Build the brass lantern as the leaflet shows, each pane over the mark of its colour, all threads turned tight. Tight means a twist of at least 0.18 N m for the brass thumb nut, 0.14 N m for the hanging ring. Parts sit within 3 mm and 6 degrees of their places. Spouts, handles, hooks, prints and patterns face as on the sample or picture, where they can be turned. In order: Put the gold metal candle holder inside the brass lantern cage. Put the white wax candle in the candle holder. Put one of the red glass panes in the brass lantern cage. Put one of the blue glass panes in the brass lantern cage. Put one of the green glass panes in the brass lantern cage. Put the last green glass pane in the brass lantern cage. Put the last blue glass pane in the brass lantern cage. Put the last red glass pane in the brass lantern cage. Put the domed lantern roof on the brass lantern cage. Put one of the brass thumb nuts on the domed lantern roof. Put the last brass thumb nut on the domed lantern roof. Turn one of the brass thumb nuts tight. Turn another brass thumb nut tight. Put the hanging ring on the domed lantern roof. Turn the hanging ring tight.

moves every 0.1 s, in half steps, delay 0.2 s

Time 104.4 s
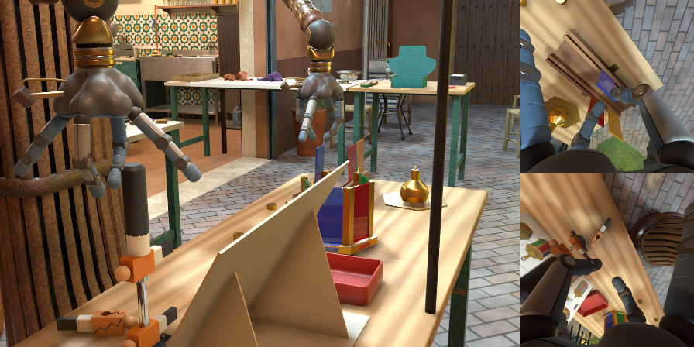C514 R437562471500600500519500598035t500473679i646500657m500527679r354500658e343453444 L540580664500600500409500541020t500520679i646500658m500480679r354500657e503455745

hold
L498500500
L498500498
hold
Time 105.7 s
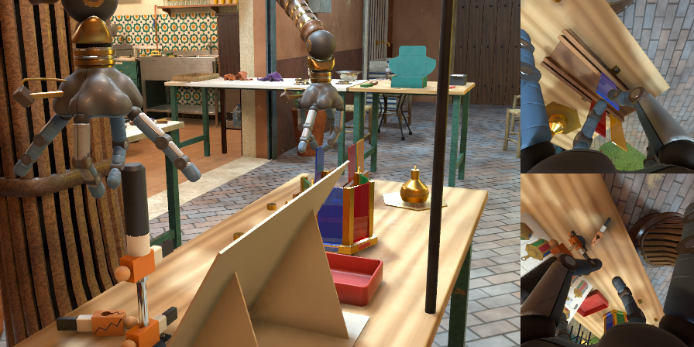C514 R436561471500600500519500598035t500473679i646500657m500527679r354500658e343453444 L540588664500600500410500543004t500512679i646500658m500488679r354500657e504461744

Lt500496498m500506497r501500501
Lt500488491i496500503m500520486r505500504
L498494502t500479484i493500506m500531475r507500506
L498466502t500477483i492500506m500533473r508500506e506470499
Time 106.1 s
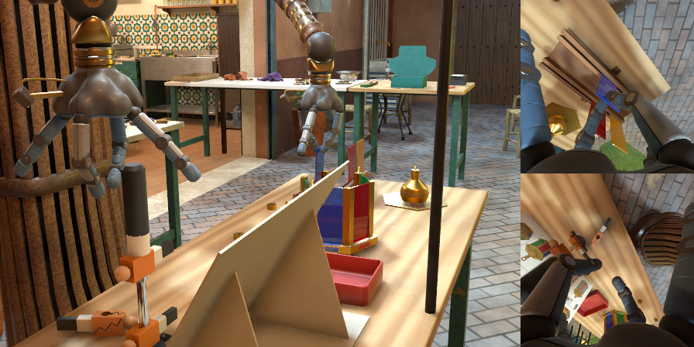C514 R436561471500600500519500598035t500473679i646500657m500527679r354500658e343453444 L540588664500600500410500543000t500510679i646500658m500490680r354500658e504461744

L499436496500502500500i492500506r508500506
L499426473500516500500i492500506r508500506
L502432447498530502500i492500505r508500505
L505438420498542502500i492500505r508500505
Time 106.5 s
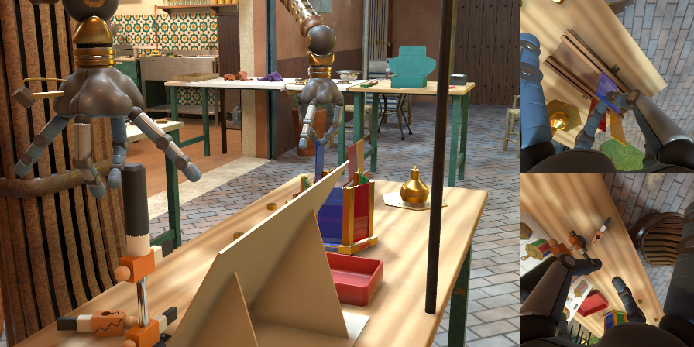C514 R437561471500600500519500598035t500473679i646500657m500527679r354500658e343453444 L540579663500600500410500545000t500509678i636500666m500492678r364500665e505453744

L507440396498550502500i492500505r508500505e574466430
L508442381497552504500i492500505r508500505e579466415
L506444379497554504500t500478485i491500505r509500505e576472408
L506448381500554502500
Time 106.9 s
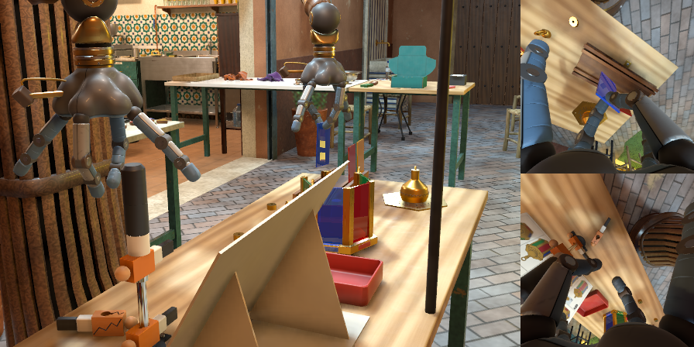C514 R436561471500600500519500598035t500473679i646500657m500527679r354500658e343453444 L542564640498600498434500575000t500509678i625500673m500492678r375500673e519445731

L506450381498552502500i496500502r505500502
L504454379497552504500i497500501r504500502e560488393
L507456377497554504500
L509458376498554502500
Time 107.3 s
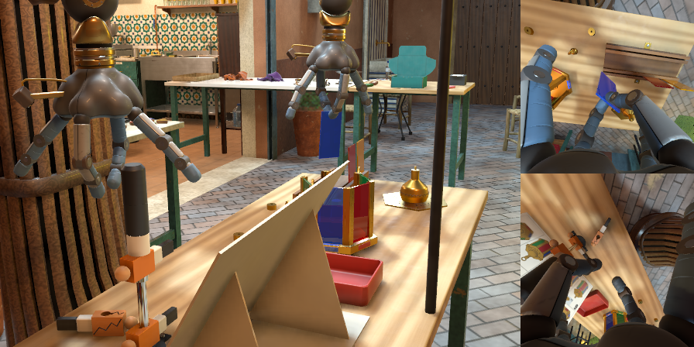C514 R436562471500600500519500598035t500473679i646500657m500527679r354500658e343453444 L543555617496600498464500593000t500509678i618500676m500492678r382500676e533441709

L507464375500552502500e543502380
L507468377500550502500e536498374
L505474383500548502500e527508385
L505490409500540502500e518514404
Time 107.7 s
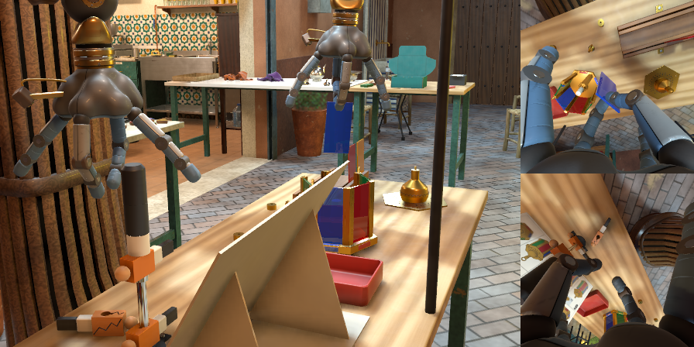C514 R436562471500600500519500598035t500473679i646500657m500527679r354500658e343453444 L545547589493600501504499600000t500509678i616500677m500492678r384500677e543440683

L503510442498528502500
L500522476498514500500
L501520496
L499514504
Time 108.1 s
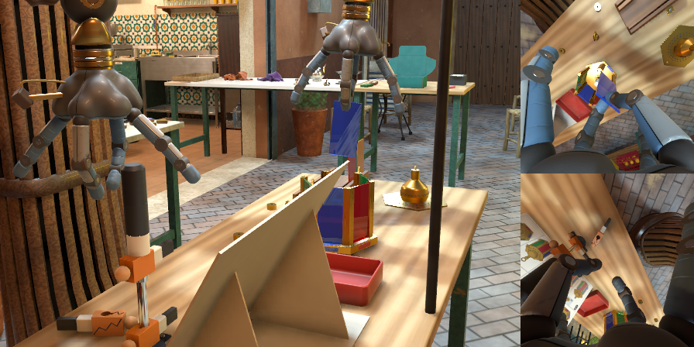C514 R436562471500600500519500598035t500473679i646500657m500527679r354500658e343453444 L546547571491600503531500595000t500509678i616500677m500492678r384500677e545443668

L499504504
hold
hold
hold
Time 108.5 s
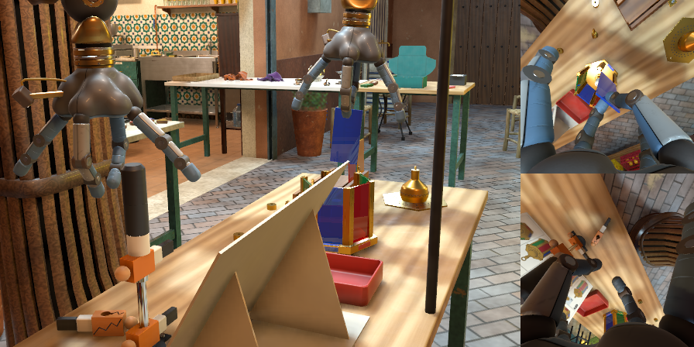C514 R436561471500600500519500598035t500473679i646500657m500527679r354500658e343453444 L546549571492600503531500595000t500509678i616500677m500492678r384500677e545444668

hold
hold
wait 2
L499498506
hold
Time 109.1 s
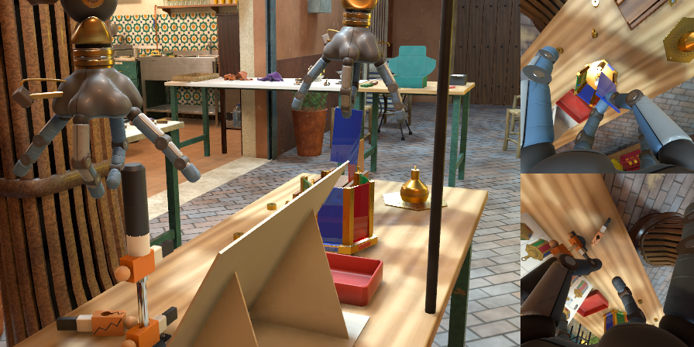C514 R436562471500600500519500598035t500473679i646500657m500527679r354500658e343453444 L546549571492600503531500595000t500509678i616500677m500492678r384500677e545444668

hold
hold
L495510505498500502500
L491520506
L493520507
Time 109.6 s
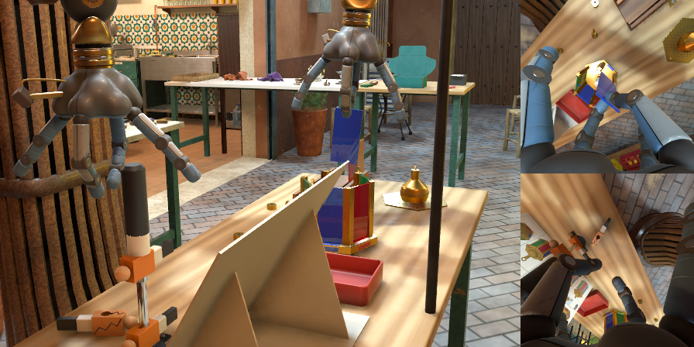C514 R436562471500600500519500598035t500473679i646500657m500527679r354500658e343453444 L546549571492600502531500595000t500509678i616500677m500492678r384500677e545445669

L497516504
L502512502
L504508501498500500500e501500494
Re504504499 L502504502498500498500e501498496
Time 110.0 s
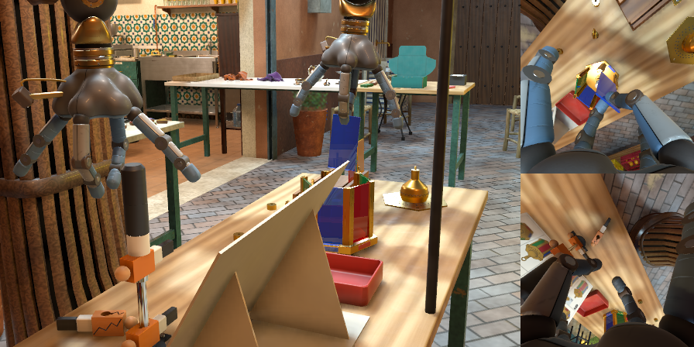C514 R436562471500600500519500598035t500473679i646500657m500527679r354500658e343453444 L545554572491600502531501595000t500509678i616500677m500492678r384500677e545448669

L493504505497500493500
L484508507496500489500
L480512510496500487500
L486504508498500491500
